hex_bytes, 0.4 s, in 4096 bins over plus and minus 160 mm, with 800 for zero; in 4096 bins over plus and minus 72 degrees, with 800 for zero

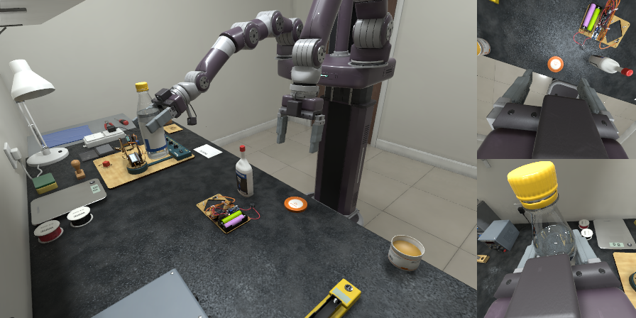R -282 245 694, -62 33 -71, -75 1 66, 63. L 136 307 640, -12 98 -14, -72 1 69, 92. Camera 1286, -3 47 88, 100 7 0

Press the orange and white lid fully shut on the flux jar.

75880283B80080080081C7E17FF8AD800800800059
